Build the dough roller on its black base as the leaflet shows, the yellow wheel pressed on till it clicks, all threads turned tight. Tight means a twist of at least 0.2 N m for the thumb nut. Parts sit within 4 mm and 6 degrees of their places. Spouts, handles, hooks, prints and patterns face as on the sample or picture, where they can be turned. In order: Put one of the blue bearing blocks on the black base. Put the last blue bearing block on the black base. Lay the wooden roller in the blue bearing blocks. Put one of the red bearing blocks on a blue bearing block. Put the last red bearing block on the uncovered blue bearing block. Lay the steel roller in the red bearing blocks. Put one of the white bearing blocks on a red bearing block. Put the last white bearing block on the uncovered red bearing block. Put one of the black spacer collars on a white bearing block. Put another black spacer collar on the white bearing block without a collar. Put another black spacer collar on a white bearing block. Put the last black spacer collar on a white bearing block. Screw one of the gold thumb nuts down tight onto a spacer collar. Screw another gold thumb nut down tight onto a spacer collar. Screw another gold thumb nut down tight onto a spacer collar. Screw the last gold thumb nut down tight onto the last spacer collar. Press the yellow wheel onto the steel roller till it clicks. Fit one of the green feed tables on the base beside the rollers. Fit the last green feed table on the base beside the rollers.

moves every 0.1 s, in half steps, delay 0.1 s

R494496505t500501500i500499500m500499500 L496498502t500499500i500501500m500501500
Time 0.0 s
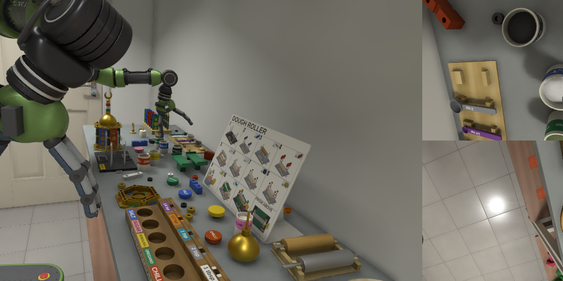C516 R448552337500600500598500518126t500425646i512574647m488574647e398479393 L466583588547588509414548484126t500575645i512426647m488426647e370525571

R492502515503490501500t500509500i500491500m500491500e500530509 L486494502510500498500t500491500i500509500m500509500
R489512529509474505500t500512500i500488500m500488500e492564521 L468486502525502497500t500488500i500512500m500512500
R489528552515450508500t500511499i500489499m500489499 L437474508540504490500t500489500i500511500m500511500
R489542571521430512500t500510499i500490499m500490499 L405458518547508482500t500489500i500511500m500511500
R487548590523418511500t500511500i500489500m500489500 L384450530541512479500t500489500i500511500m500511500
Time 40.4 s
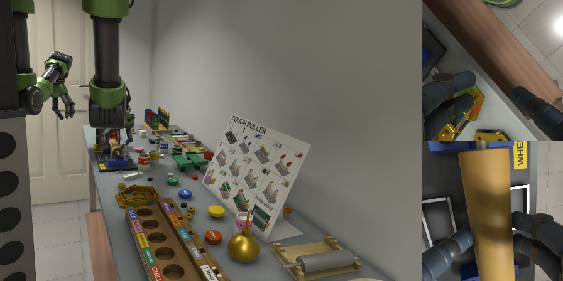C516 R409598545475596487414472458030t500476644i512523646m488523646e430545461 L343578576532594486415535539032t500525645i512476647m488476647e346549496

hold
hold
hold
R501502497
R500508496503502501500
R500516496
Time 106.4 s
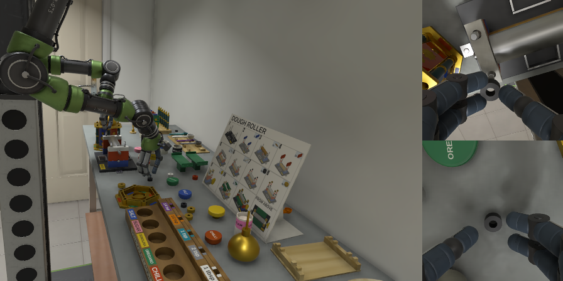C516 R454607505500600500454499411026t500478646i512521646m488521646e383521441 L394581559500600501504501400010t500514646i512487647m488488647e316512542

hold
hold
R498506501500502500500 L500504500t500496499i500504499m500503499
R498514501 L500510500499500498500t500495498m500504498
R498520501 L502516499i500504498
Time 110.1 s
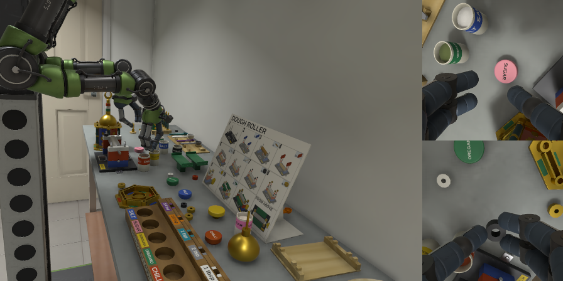C516 R454582506499600499454499411010t500487646i512514647m488514647e379519437 L422578580543587526450546427027t500522646i512479647m488479647e324519550

L603502577550560483500
L585502564542550487500
L562502548531536490500
L537500527520520495500
L515500513510510498500
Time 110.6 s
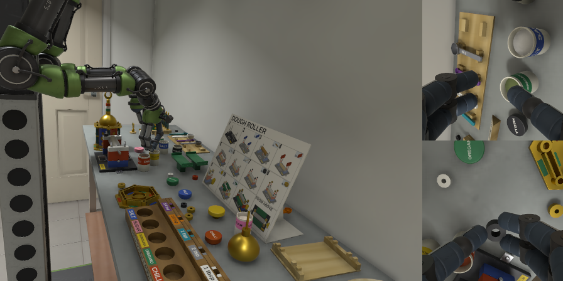C516 R454582506499600499454499411010t500487646i512514647m488514647e379519437 L441578593562572530436569466027t500522646i512479647m488479647e336524554

hold
hold
hold
hold
B500504500
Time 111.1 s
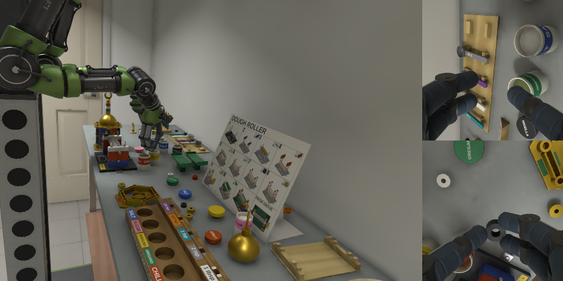C516 R454582506499600499454499411010t500487646i512514647m488514647e379519437 L442578594564571530436571470027t500522646i512479647m488479647e337525554

B500514500
B499529501
B499542501
L493502512 B499550501
B499553501
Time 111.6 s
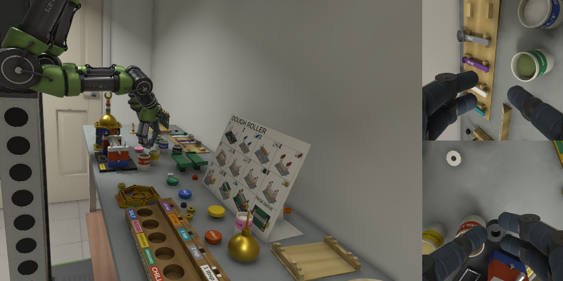C516 R448582517499600500454500411010t500487646i512514647m488514647e374519447 L437578606563571531436571470027t500522646i512479647m488479647e332525564

B499551502
R502500495500500500500 B499544502
B499533501
B500518500
hold
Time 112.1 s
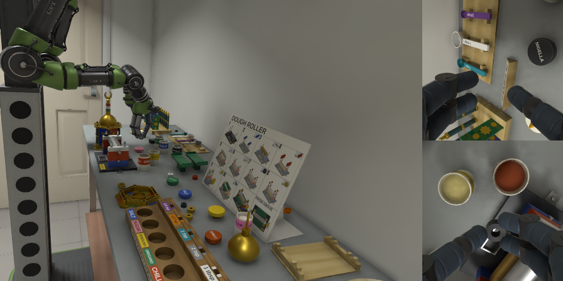C516 R437582541500600499454499411010t500487646i512514647m488514647e363519470 L424578630564571530436571469027t500522646i512479647m488479647e320525587

hold
hold
hold
hold
hold
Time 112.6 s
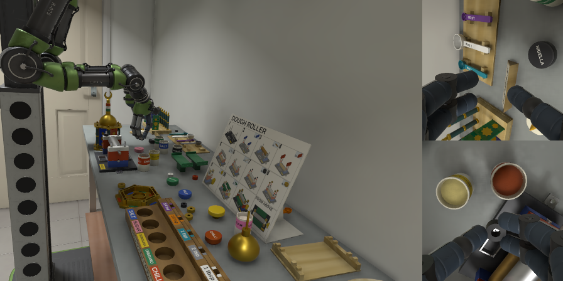C516 R438582539499600500454499411010t500487646i512514647m488514647e362519471 L426578628563571531436571469027t500522646i512479647m488479647e320525588

hold
hold
R501500497
hold
hold
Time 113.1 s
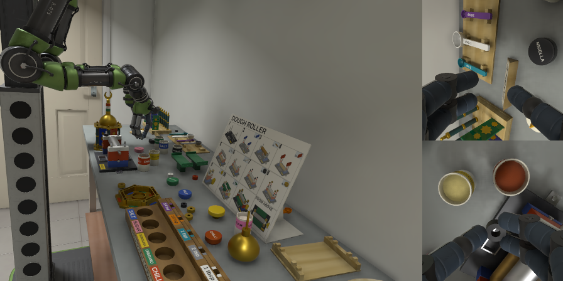C516 R437582540500600499454499411010t500487646i512514647m488514647e362519471 L425578629563571531436571469027t500522646i512479647m488479647e320525588

hold
hold
R483492488 L509498518506514504500
R465486472 L520494537516532510500
R442480452500502500500 L535490561526552517500
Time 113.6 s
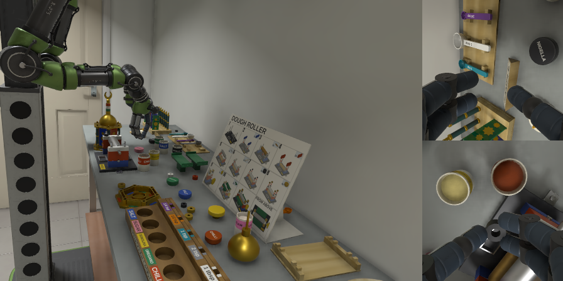C516 R436581539500600499454499411010t500487646i512514647m488514647e362518471 L426578630564571529434570473027t500522646i512479647m488479647e320525588

R428482441 L546488578531568523500
R436496448 L552486591534576526500
R454512464 L552486597535580528500
R478514482 L553484599534582530500
L556484600534584530500
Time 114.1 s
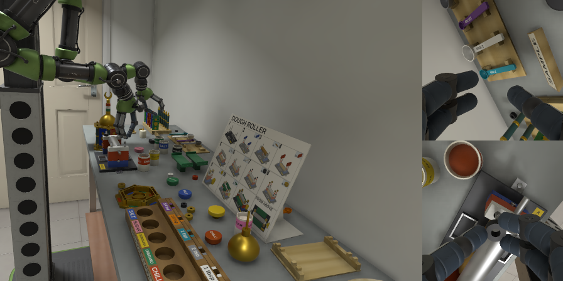C516 R424580530500600500453499412010t500487646i512514647m488514647e351509461 L436575647563576513424559526027t500522646i512479647m488479647e337529592

R499504498 L555484598532584531500
L553486599531584532500
L551488598531584532500
L548490597529586533500
L542498599529586533500
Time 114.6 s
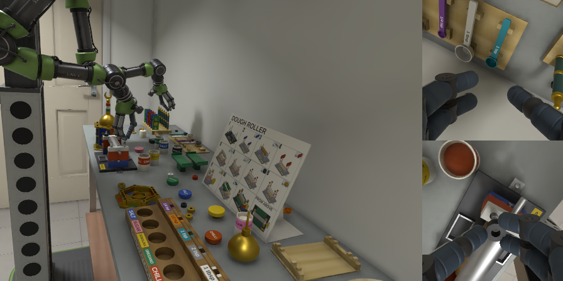C516 R424581529500600499454499411010t500487646i512514647m488514647e350508461 L448573667548588497447532579027t500522646i512479647m488479647e358530605

L537506602527586534500
L529518604524584533500
L523526600522586534500
L514534595522586534500
L510540586522584534500
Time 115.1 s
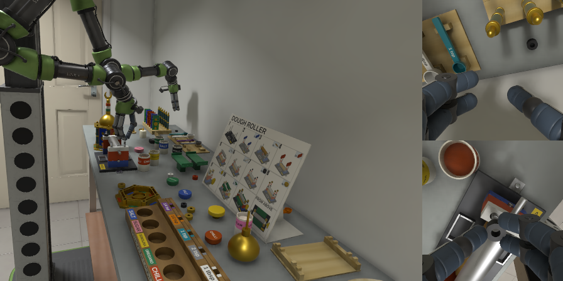C516 R424581529500600499453499411010t500487646i512514647m488514647e350508461 L455576689520598491502509600027t500522646i512479647m488479647e375524620

L505544566520574528500
L502546546517560523500
L499552522510538513500
L499558507505520506500
L497564499
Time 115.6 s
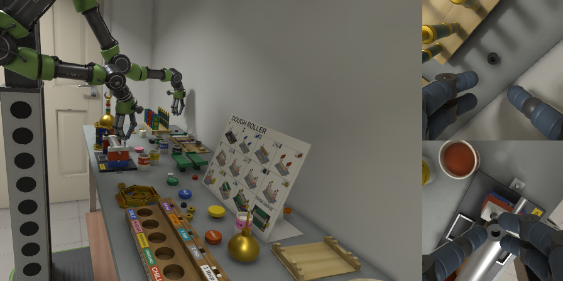C516 R424581529500600499453499411010t500487646i512514647m488514647e350508461 L456587701500600499544501590027t500522646i512479647m488479647e384518629

L496566497
L499566498
L499566498
L499562498
L498554496
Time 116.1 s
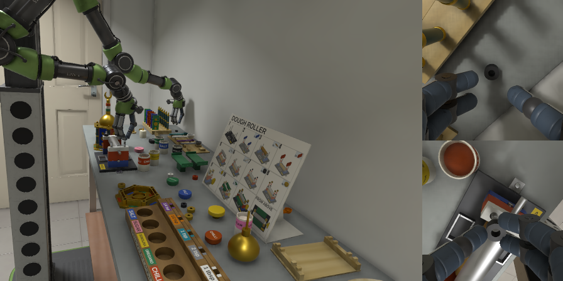C516 R424581529500600499453499411010t500487646i512514647m488514647e350508461 L456601701499600499546501589027t500522646i512479647m488479647e387516632

L499534498
hold
L499504498
hold
hold
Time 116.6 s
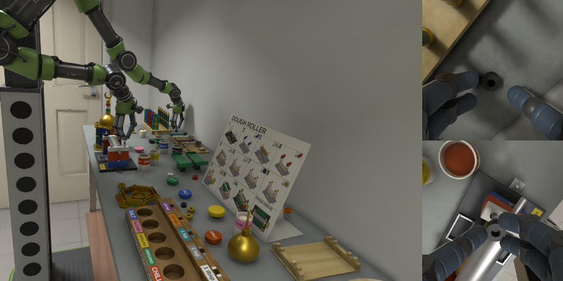C516 R424581529500600499453499411010t500487646i512514647m488514647e350508461 L456607701500600499546501589027t500522646i512479647m488479647e390513634

hold
L497498499
R497498499
R496498497
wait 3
R499504498t500503499i500497499m500497499 L499506498
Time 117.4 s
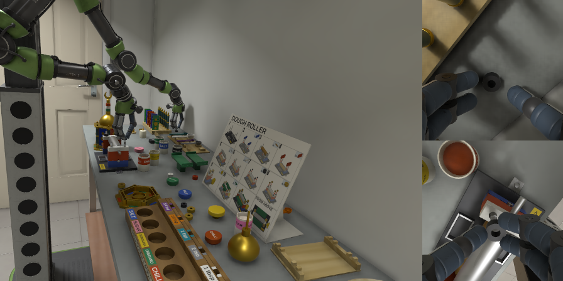C516 R423581529500600499454499411010t500487646i512514647m488514647e350507460 L456607701500600499546501589027t500522646i512479647m488479647e390513634

R502508499502500499500t500504499i500496499m500496499 L499514498
R502514499t500505498 L499518498
R500520500 L500518500t500499500i500502500m500501500
R497526499 L500516500t500496499i500504499m500504499
R497528499 L497512499t500496500m500504500
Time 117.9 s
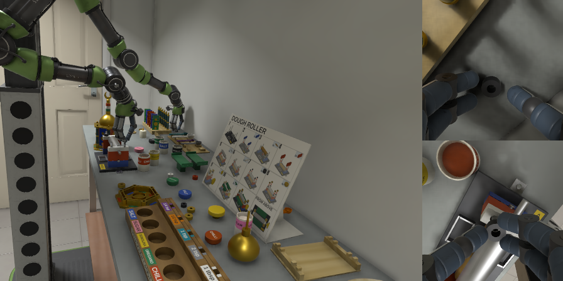C516 R424584529500600500453500411009t500487645i512513647m488513647e350508461 L456610701500600499546501589025t500522646i512479647m488479647e392512636

R499524498 L497506499t500495500i500506500m500505500
R499516498 Lt500496500m500505500
R499510498 Lt500495500i500505500m500505500
Lt500495500i500505500m500505500
Lt500495500i500505500m500505500
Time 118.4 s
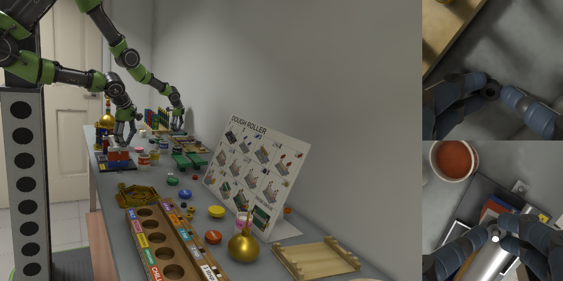C516 R424588529500600500454500411009t500487645i512513647m488513647e350508462 L456612701500600499546501589012t500515645i512486647m488486647e393510637

Lt500499500i500501500m500501500
L498502496t500496498i500503498m500503498
hold
Lt500495498i500505498m500504498
Lm500503499
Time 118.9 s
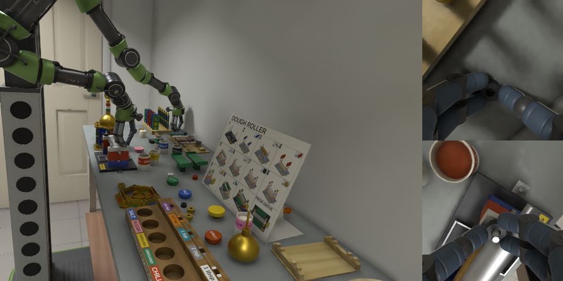C516 R424588529500600500453500411009t500487645i512513647m488513647e350509462 L456612701500600499546501589009t500514645i512487647m488488646e393510637

Rt500502499i500498499m500498499 L497488499t500496499i500504499m500503500
Rt500499500i500499500m500499500 L497466499t500497500i500503500m500502500
R497498499t500499500i500502500m500502500 L497442499
Rt500498500i500503500m500503500 L498424496i500503499
R501484497498502501500t500499500i500502500m500501500 L498416496t500498499
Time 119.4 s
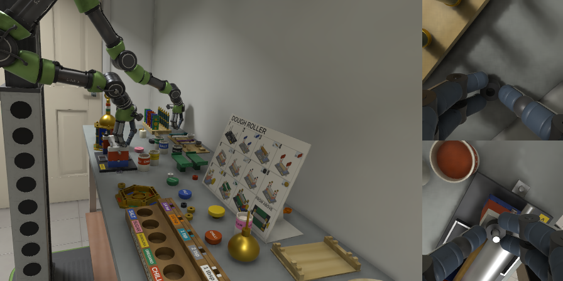C516 R424588529500600500453500411012t500486646i512514647m488514647e350509462 L456606701500600499546501589010t500514646i512487647m488488647e390513635

R508460494497504504500t500498500i500502500m500502500 L498414496
R537456480486514509500t500493500i500506500m500506500 L500414491502496499500i500502499
R575474458470524516500 L501416478501492497500m500501499
R609500435457534522500 L507422450500490496500
R627520422454538524500 L514430414499492498500m500501500
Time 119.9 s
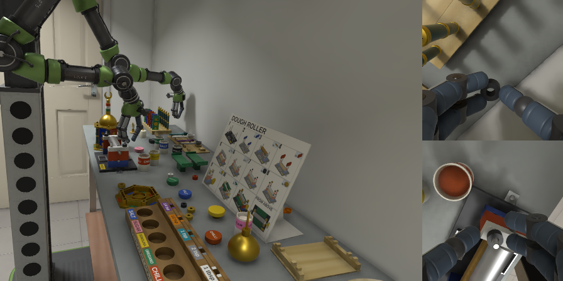C516 R431582525493599490446488417024t500479646i512520647m488520647e351512469 L456588699501600500544500590010t500515646i512487647m488488647e384518628

R631530412460540523500 L511446382498498501500
R628534402470540521500 L494462361500506504500
R620534393485542511500 L471478354502512504500
R608534383499542498500 L455488353502518504500
R599534378507542486500 L445494356502520504500
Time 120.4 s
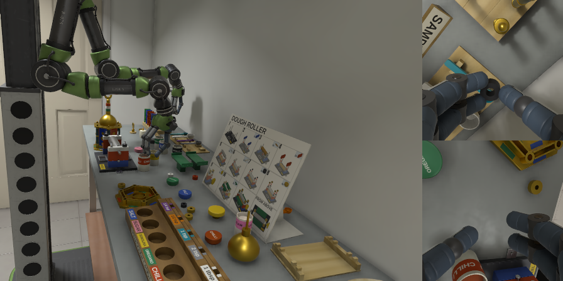C516 R457589505473593475429463441026t500478646i512521647m488521647e372527494 L455579674500600501545499589010t500514646i512487647m488487647e375525614

R595534373510542475500 L442496357502524504500
R592534372512542470500 L440498358502524504500
R592536372511542468500 L441498360502526504500
R591538373511542468500 L439498361502526504500
R589542374512542470500 L439498361501526502500
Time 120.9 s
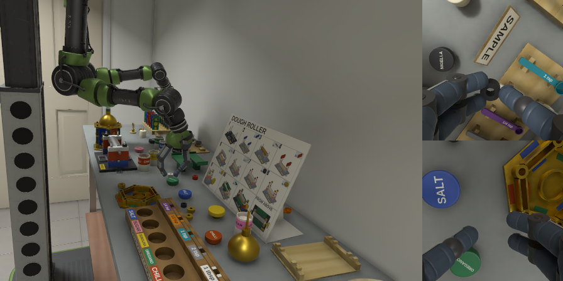C516 R477596479484598490409481464026t500478646i512521647m488521647e386529502 L443578643498600503560499580010t500514646i512487647m488487647e354530600

R572546391511538473500 L439498361499528503500
R551550421509530478500 L437498362499530503500
R527544454506520484500 L437498362496530502500
L435498363496532502500
R502510495 L436496364496532500500
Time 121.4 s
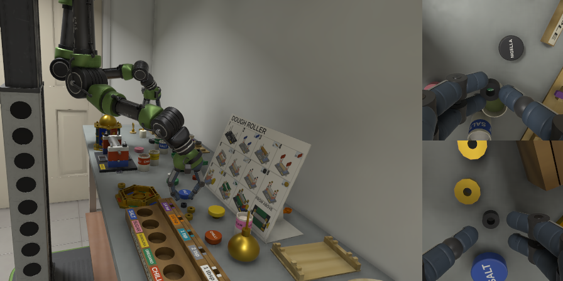C516 R490606461498600500401498485026t500478646i512521647m488521647e399530498 L430578614498600504575499566010t500514646i512487647m488487647e333529598

L436496364494534501500
L435498363494534501500
L437498362494536501500
L435502363494538501500
L437506366493538499500
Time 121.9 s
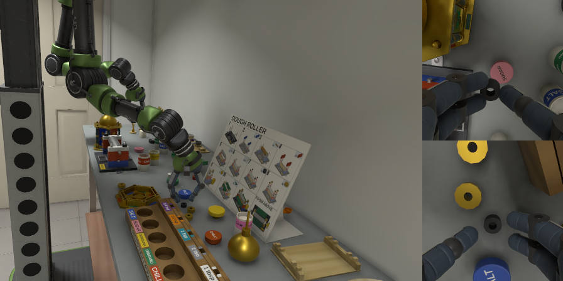C516 R490607461499600500401499485026t500478646i512521647m488521647e399530498 L416577585498600503589500545010t500514646i512487647m488487647e322526609

L445514384493534499500
L457526414496528500500
L473528448497518499500
L485520474
hold
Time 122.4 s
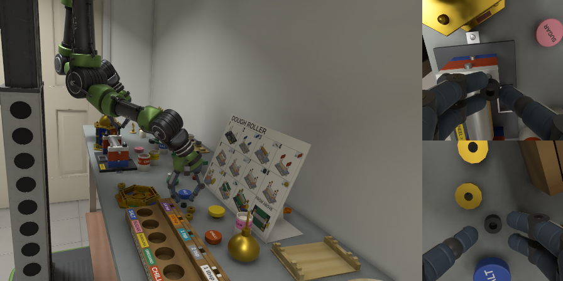C516 R490607461499600500401499485026t500478646i512521647m488521647e399530498 L406581566500600501597500525010t500514646i512487647m488487647e326525620

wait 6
R499498503 L497500499
hold
hold
hold
R498506501 L498502501498500501500t500496499i500503499m500503499
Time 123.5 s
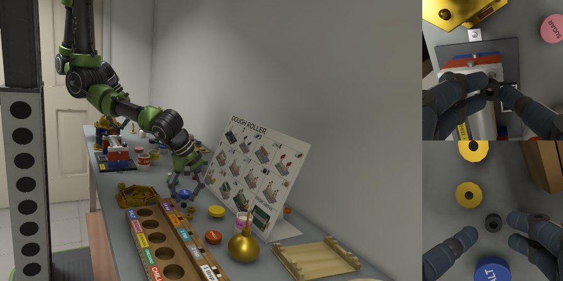C516 R490607461499600500401499485026t500478646i512521647m488521647e399530498 L406581565500600500597500525010t500514646i512487647m488487647e327525620

R498514501500498500500 L499506503496500502500i500504499m500504499
R498522501 L497512504
R498522501t500501499i500498499m500498499 L497518504
R498520501t500504499i500496499m500495499 L498526501
R498512501t500503500i500496500 L498530501
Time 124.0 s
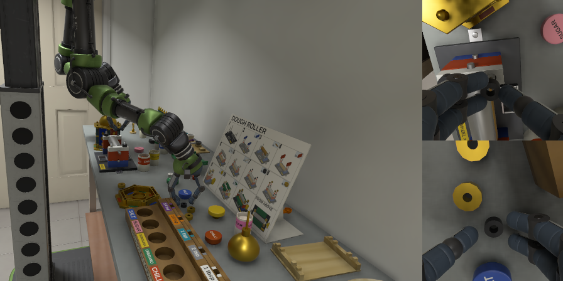C516 R490610461499600500401499485026t500478645i512521647m488521647e400530498 L406583565499600498597502525009t500514646i512488647m488488647e326525620

R498508501t500504500i500495500m500495500 L498524501
Rt500504500i500495500m500496500 L498516501
Rt500504500i500495500m500496500 L498508501
Rt500504500i500495500m500495500
Rt500504500i500495500
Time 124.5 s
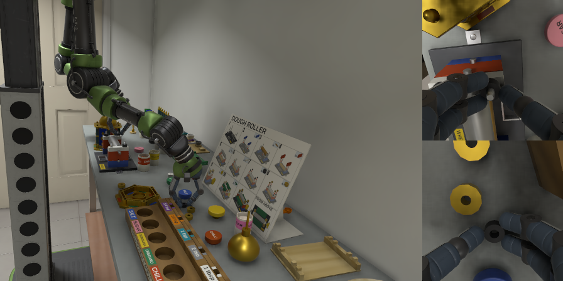C516 R490612461499600500401499485013t500484645i512514647m488514646e401530498 L406588565499600498597502525009t500514646i512488647m488488647e326525620

Rt500499500i500498500m500498500
Rt500502499i500498499m500498499
Rt500503499
R498488501 Lt500498499i500502499m500501499
R496466502501498502500 Lt500501500i500501500m500501500
